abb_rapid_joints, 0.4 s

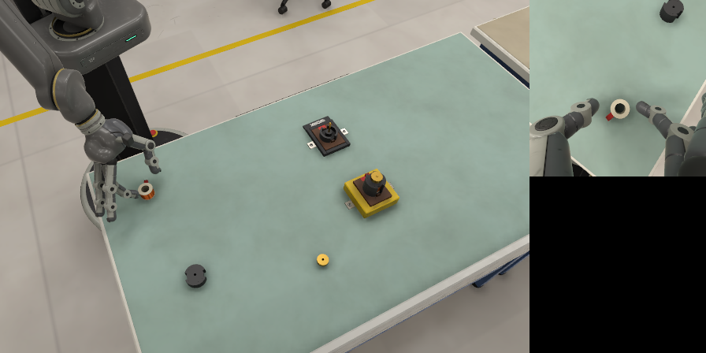R joints 69 30 44 137 12 1 30, 502 -134 66, 45 13 -88, 27 -96 0, 59, tips 0 -42 176, 30 124 157, 0 40 179, -30 123 159. Torso joints 817. Base. Camera 1124 -274 912, -41 36 -84, 69 72 -3
MoveAbsJ [68.9,30.3,44.1,136.9,11.6,1.0,29.8], vmax, fine, tool0;
g_MoveTo 58.7;
Set_thumb [0.0,-41.9,175.6];
Set_index [30.3,124.3,156.9];
Set_middle [0.0,40.1,178.6];
Set_ring [-30.3,122.7,158.9];
Set_torso [816.7];
Set_base [0.0,0.0,0.0];

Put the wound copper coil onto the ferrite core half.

MoveAbsJ [69.4,30.8,43.8,136.9,11.2,0.8,29.4], vmax, fine, tool0;
g_MoveTo 58.5;
Set_thumb [0.0,-42.5,175.9];
Set_index [30.3,124.2,157.1];
Set_middle [0.0,40.5,178.2];
Set_ring [-30.3,125.1,156.6];
Set_base [-0.1,0.0,0.0];
